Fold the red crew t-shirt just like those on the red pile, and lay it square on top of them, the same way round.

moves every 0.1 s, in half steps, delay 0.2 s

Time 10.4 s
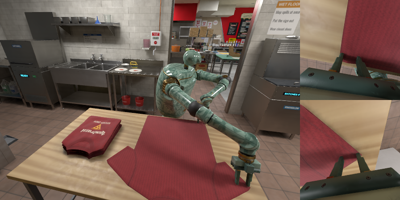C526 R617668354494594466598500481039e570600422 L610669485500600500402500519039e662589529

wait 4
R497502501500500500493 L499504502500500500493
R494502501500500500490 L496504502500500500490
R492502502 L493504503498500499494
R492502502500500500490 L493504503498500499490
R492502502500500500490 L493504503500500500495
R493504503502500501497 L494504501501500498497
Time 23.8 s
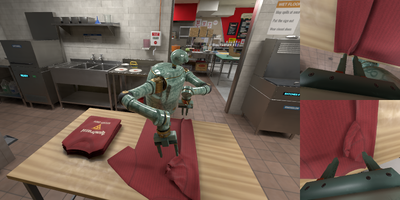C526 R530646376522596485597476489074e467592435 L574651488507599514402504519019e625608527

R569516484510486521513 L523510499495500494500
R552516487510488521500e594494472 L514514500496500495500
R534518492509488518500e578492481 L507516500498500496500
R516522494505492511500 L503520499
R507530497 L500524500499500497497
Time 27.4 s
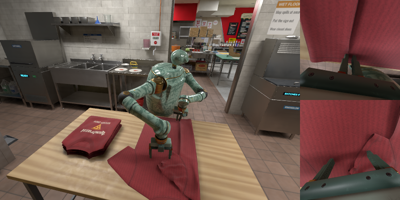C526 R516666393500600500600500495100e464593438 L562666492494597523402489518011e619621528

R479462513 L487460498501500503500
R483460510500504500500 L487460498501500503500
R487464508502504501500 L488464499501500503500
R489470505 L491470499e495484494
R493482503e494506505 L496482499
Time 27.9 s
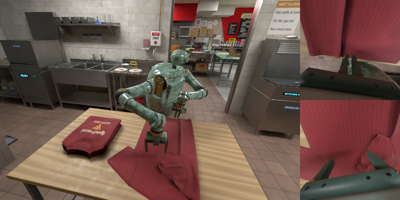C526 R511658396501600499600499491100e458591443 L558658492491597523403487518011e618616526

hold
hold
hold
R508494503500494500497 L516494499498494499500
R515488506500490500495 L533488498497488498503
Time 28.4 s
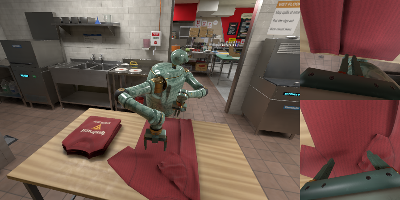C526 R510655396500600500600500490100e457591445 L557655492491597523403487518011e617614525

R522482510500486500500 L544484499498484496500
R524482514500482500497 L549482499499482494500
R524480514498480499500 L553480500499480494500
R526480518500480500496 L558480501497480493504
R531478521500478500500 L564480502497478493500e545480523
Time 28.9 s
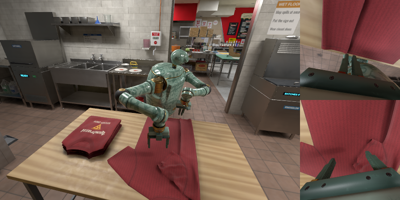C526 R514652398500600500600500502092e458591443 L567652491492598520401490506011e624610527

R533478523500476500496 L568478503497476493500e547480527
R536476525500474500500 L574476505496474492500e549476531
R537476530500472500495 L576476506497472491503e548470535
R540476534500472500500 L581476509497470491500e547470537
R543476537500470500495 L585478510497470491500
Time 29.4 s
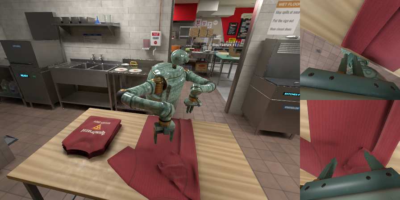C526 R523646404500600500597500523079e460591441 L584646491494599515401496485018e636604534

R548478540500470500500 L589478512497468491500
R548480543500468500495 L592478514497468491504
R548482547500468500500 L594482515496468488500
R550482551500466500495 L597484518496466488500e539482553
R552486555502466501500 L597486520496464488500e535486555
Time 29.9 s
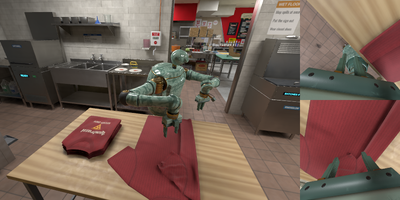C526 R535640414500600499587500549069e466591437 L607640494498599511409503458022e649596545

R557488558502464501495 L602488524495464489503e534488560
R556492560501466498500 L602492524495464489500e529488556
R556496563501464498497e552498473 L603496527496464488500e527492557
R557498566501464498500e561494471 L603498529496464488500e523496555
R561498571500464500497 L606498533496462488500e520498555
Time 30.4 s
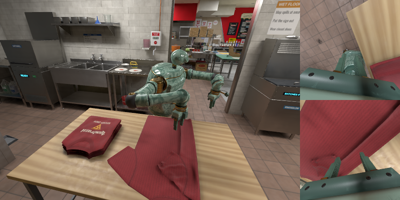C526 R549638428500600500568500573056e477592429 L633638499505600507428508431025e658592560

R560500575500464500500 L604500535496462488500
R561500581501464498497 L607500539495464487503
R562500586503464499500 L606500543495464487500
R564500590502464501500 L605500545496464488500
R566500591500464500500 L604500547496464488500e508508544
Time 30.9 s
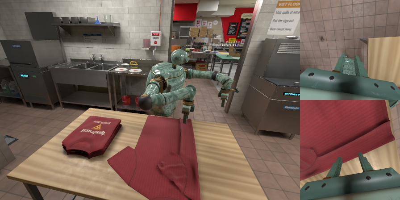C526 R565638447500600500541500591050e496591422 L661638508513599506456511411028e664591575

R563502592501466498495 L602502550495466489500e507514543
R564502594501468498500 L599500553495466489500e505512542
R563502596501468498500 L596500554496466488503
R563504596501468498500 L593502552496468488500
R561504592501470498495 L589502551495470489500
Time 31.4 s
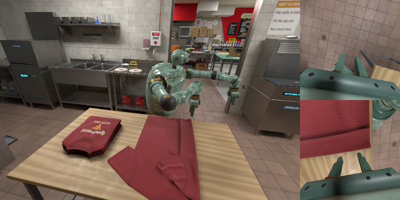C526 R583638471500600499510501599045e527591421 L688638520520598507487510401028e666593587

R558504593503472499500e608508552 L588500553497470491500
R556504592503472499500e599508558 L585502553497472491500
R554506588501474498500e589506561 L578502549497474491500
R552506584501476498497 L572502547497476491500
R551506581501478498500 L569502545497476491500
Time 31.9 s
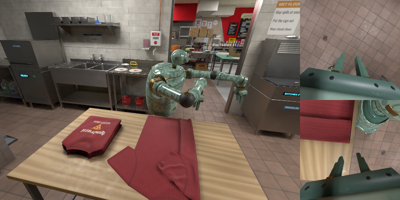C526 R598639495499600500484500599040e557591433 L711639533525596510515506401031e666595592

R547506576501478498500 L564502544498478492500
R542506570501480498500e551488559 L559502541498480492500
R540506566501482498497e545484558 L553502536497482493503
R537506559501484498500 L549502531497484493500
R531504550501486498500 L542500527499488494500
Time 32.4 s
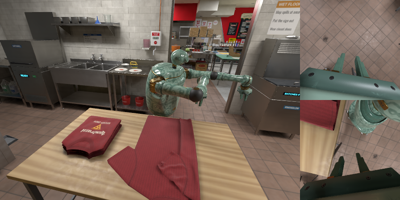C526 R610641515500600500464500593034e575589450 L729640545529595514536502407031e666596592

R519502530 L525498517501492496500
R507500512 L507498505499498497500
hold
L498498499
hold
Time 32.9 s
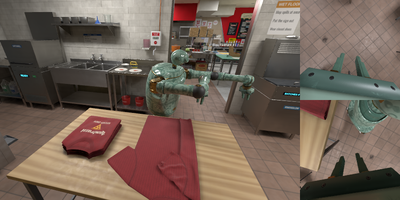C526 R616642523500600500457500590034e582588460 L736640549531594515543500410034e666596590

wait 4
R498500499 L498498499
hold
R498500499
L498498499
hold
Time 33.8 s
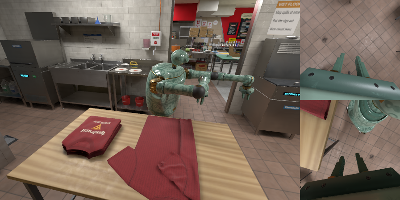C526 R616642523500600500457500590034e582588459 L736640549531594515543500410034e666596590

hold
B500501497
B500502492
B500503485
B500504479
B500506472
B500508466
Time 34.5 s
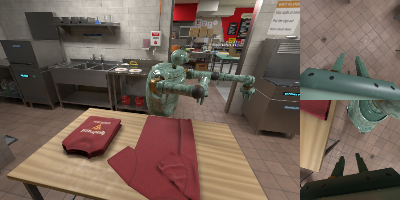C526 R615642522500600500459500591034e580588459 L736640545531594514541500409034e667596588

B500509461
B501510455
B501511450
B501512444
B500513440
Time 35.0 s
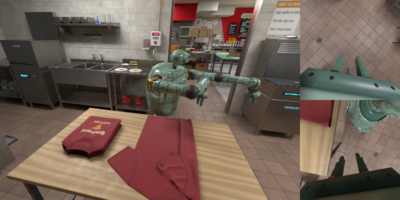C526 R612642515500600500471500596034e569588457 L735640523533594510529500404034e672596573

B501514435
B501515431
B501516427
B501516424
B501517420
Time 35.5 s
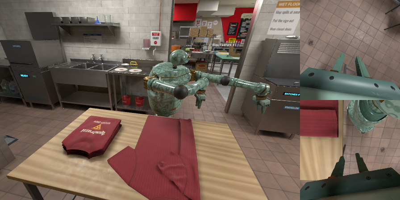C526 R604642503500600500493500600034e550588456 L726640483534594502507500400034e676596546

B501518418
B501518415
B502519414
B502519412
B502519411
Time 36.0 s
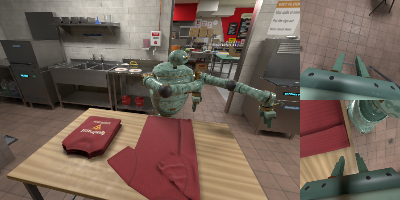C526 R591642491500600500522500598034e525588461 L702640437533594493478500402034e672596512

B501519411
B501520411
B501520411
B502519411
B502518413
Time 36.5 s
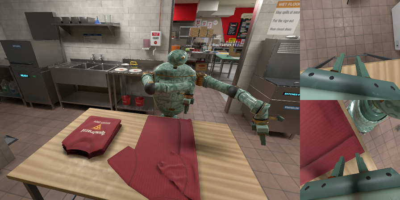C526 R573642482500600500552500585034e501588475 L661640396529594483448500415034e656596477

B502518415
B501518417
B501518420
B501517424
B501516426
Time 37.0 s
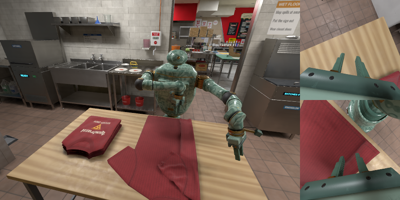C526 R553642480500600500576500565034e483588495 L610640370522594474424500435034e631596449

B501515430
B501514433
B501513439
B501512443
B500511449
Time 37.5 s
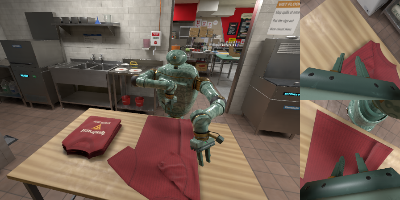C526 R537642483500600500590500543034e473588516 L563640362515594469410500457034e604596433

B500510454
B500509460
B500508465
B500506471
B500505478
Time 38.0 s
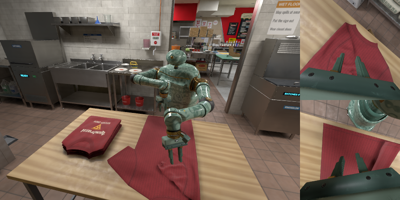C526 R527642487500600500597500526034e470588532 L531640364509594467403500474034e583596426

B500504484
B500502490
hold
B500500498
B500501498
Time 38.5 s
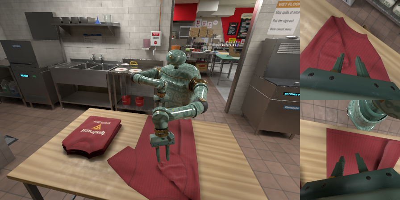C526 R523642489500600500598500519034e469588538 L517640366507594466402500481034e575596424

B500501496
B500501494
B500502492
B500502490
B500503489
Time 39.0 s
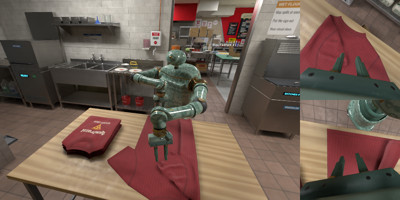C526 R522643490500600500598500517034e469588539 L515640367506594466402500483034e573596424

B500503488
B500503486
B500503485
B500503484
B500504484
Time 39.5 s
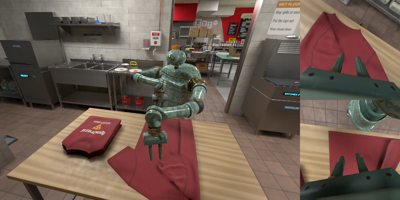C526 R520642491500600500599500513034e469588543 L508640369505594466401500487034e568596423

B500504483
B501504482
B501504482
B500504482
B500504482
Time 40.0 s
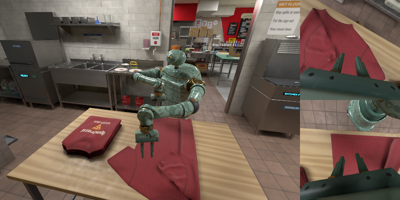C526 R517642494500600500600500507034e469588548 L497640372503594466400500493034e561596423

B500504482
B500504482
B500503482
B500503483
B500503485
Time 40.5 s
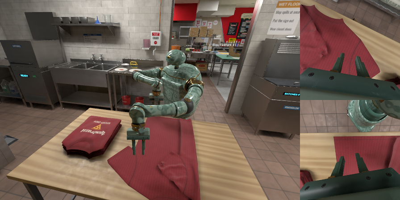C526 R513643496500600500600500501034e470588554 L486640376500594466400500499034e553596422

B500504485
B500503486
B500503488
B500502490
B500502491
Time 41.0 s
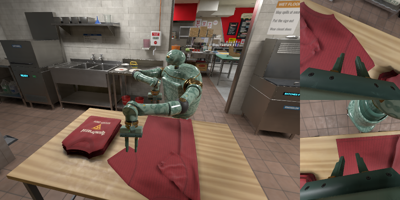C526 R511643499500600500600500495034e471588559 L477640380498594466400500505034e546596423

B500502492
B500501494
B500501496
B500501498
hold
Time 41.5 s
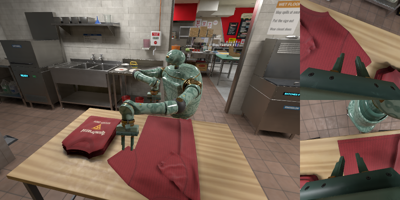C526 R510642500500600500600500492034e471588561 L472640383497594466400500508034e542596423

B500500499
B500500498
B500500496
B500501495
B500501494
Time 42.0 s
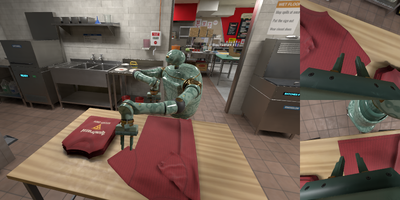C526 R509642501500600500600500491034e471588562 L471640383497594466400500509034e542596423

B500502494
B500502493
B500502492
B500501491
B500502491
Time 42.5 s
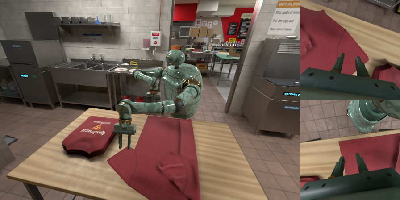C526 R508642501500600500599500489034e472588563 L468640385496594466401500511034e539596424

B500502491
B500502492
B500502492
B500502492
B500501492
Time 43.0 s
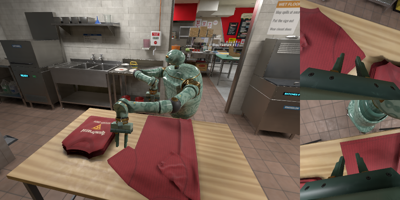C526 R507642503500600500599500486034e472588566 L463640388495594466401500514034e535596424

B500501493
B500501494
B500501495
B500501496
hold
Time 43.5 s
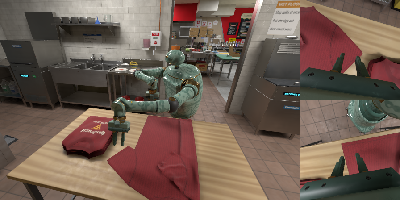C526 R506642505500600500599500483034e473588569 L458640391495594466401500517034e532596425

B500501498
hold
hold
hold
R501508503500502500500 L498508499500502500500
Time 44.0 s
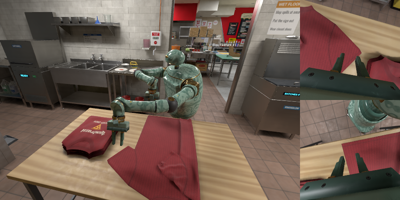C526 R506642505500600500598500482034e473588569 L457640392494594466402500518034e531596425

R499518502500504500500 L493520495497506501500
R498528503500508500500 L487532494497510501500
R497534505500510500500 L486536493497512501500
R497540505500510500500 L486540493496512502500
R497542505500510500500 L484544492496514502500
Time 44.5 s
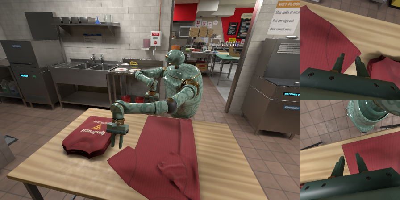C526 R505647505500600500598500479034e473590569 L455645390492594465403500522034e530598426

R497542505500510500500 L482548490496514502500
R495542507500510500500 L482546490496514502500
R497540505500510500500 L485544490497512501500
R497536505500510500500e500532507 L486538493497512501500
R498530503500508500500 L489532495496510502500
